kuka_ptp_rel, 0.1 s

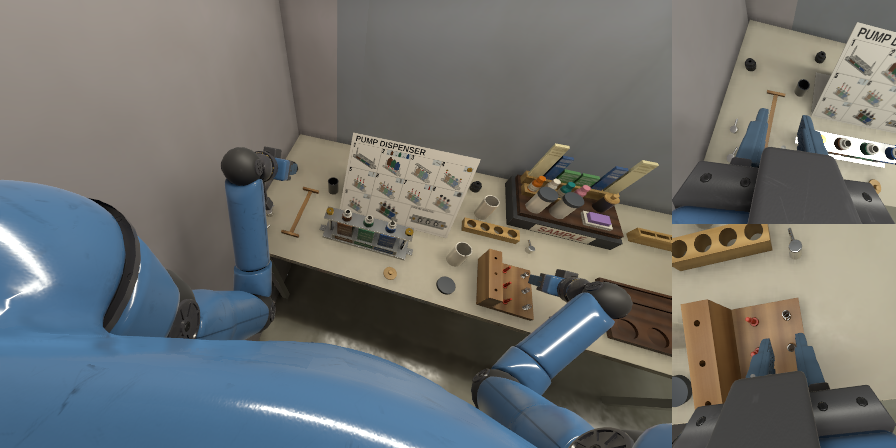R joints 38 12 92 19 -80 -38, 529 -481 906, 50 0 -86, 1 -100 0, 28. L joints 17 9 133 11 -97 -9, 543 312 1123, 71 2 -71, 3 -100 0, 38. Torso joints 742. Base. Head 18 58. Camera 96 20 1653, 50 16 -85, 31 -95 0

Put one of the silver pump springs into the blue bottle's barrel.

R: PTP_REL {A1 0.21, A2 0.08, A3 -0.37, A4 0.11, A5 0.20, A6 -0.29}
